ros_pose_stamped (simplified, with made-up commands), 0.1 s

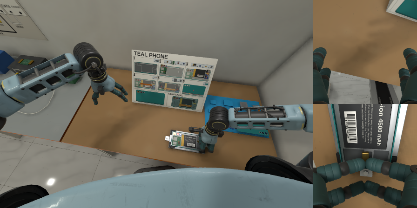R 250 -260 23, -17 0 -99, 95 -28 -16, 0, tips 19 -7 109, 19 8 110, -19 5 108, -19 -7 108. L 461 160 189, 0 0 -100, 0 -100 0, 112, tips 19 66 131, 19 -66 131, -19 -66 131, -19 66 131. Base. Camera 121 -8 665, 51 -6 -86, -11 -99 0
right_pose: {position: {x: 0.2503, y: -0.2597, z: 0.0229}, orientation: {x: -0.796, y: -0.600, z: 0.068, w: 0.049}}
right_gripper: {position: 0.0000}
right_thumb: {thumb_x: 0.0186, thumb_y: -0.0069, thumb_z: 0.1091}
right_index: {index_x: 0.0186, index_y: 0.0085, index_z: 0.1100}
right_middle: {middle_x: -0.0186, middle_y: 0.0053, middle_z: 0.1082}
right_ring: {ring_x: -0.0186, ring_y: -0.0067, ring_z: 0.1079}
left_pose: {position: {x: 0.4615, y: 0.1601, z: 0.1887}, orientation: {x: -1.000, y: 0.000, z: -0.001, w: 0.001}}
left_gripper: {position: 0.1117}
left_thumb: {thumb_x: 0.0186, thumb_y: 0.0661, thumb_z: 0.1310}
left_index: {index_x: 0.0186, index_y: -0.0661, index_z: 0.1310}
left_middle: {middle_x: -0.0186, middle_y: -0.0661, middle_z: 0.1310}
left_ring: {ring_x: -0.0186, ring_y: 0.0661, ring_z: 0.1310}
base: {forward: 0.0000, left: 0.0000, turn_left: 0.000}

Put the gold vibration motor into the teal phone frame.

right_pose: {position: {x: 0.2512, y: -0.2600, z: 0.0184}, orientation: {x: -0.796, y: -0.600, z: 0.067, w: 0.052}}
right_thumb: {thumb_x: 0.0186, thumb_y: -0.0027, thumb_z: 0.1063}
right_index: {index_x: 0.0186, index_y: 0.0021, index_z: 0.1055}
right_middle: {middle_x: -0.0186, middle_y: 0.0014, middle_z: 0.1059}
right_ring: {ring_x: -0.0186, ring_y: -0.0030, ring_z: 0.1054}
left_pose: {position: {x: 0.4615, y: 0.1599, z: 0.1886}, orientation: {x: -1.000, y: 0.000, z: -0.001, w: 0.000}}
base: {forward: -0.0003, left: -0.0001, turn_left: 0.000}
